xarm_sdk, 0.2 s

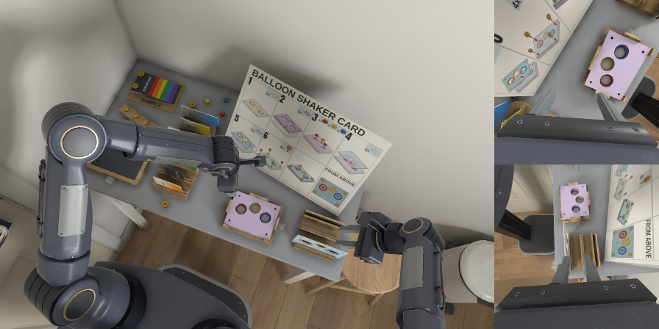R 443 -318 156, -4 49 -87, 100 7 0, 27. L 485 11 95, 12 -9 -99, -92 -38 -8, 81. Base. Camera 177 -126 1109, 33 11 -94, 41 -91 4
right.set_servo_cartesian([442.6, -318.3, 155.6, -179.9, -29.7, 94.2])
right.set_gripper_position(207)
left.set_servo_cartesian([484.7, 10.6, 95.1, -175.6, -7.6, -68.4])
left.set_gripper_position(627)
base.move(0.0, 0.0, 0.0)

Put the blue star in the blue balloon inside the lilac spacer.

right.set_servo_cartesian([442.5, -318.4, 155.6, -179.9, -29.7, 94.2])
left.set_servo_cartesian([523.9, 43.1, 113.1, -174.4, -12.0, -60.1])
left.set_gripper_position(550)
